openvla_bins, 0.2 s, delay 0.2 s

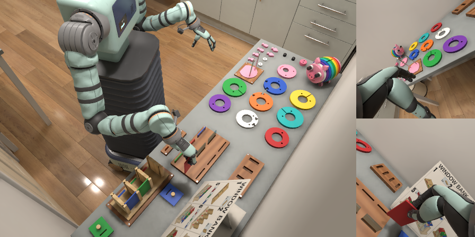R 39 144 941, 8 60 80, 77 47 -43, 0, tips 12 33 105, 18 44 106, 4 46 105. L 123 -355 1318, 2 57 82, -96 -21 18, 81, tips 13 10 103, 18 -89 104, 3 -90 105. Base. Camera 1023, -3 -57 -82

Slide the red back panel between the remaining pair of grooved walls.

95 130 119 129 127 128 0 128 128 128 128 128 128 128 128 128 128 128 128 128 128 128 255 128 128 128 128 128 128 128 128 128 128 128 128
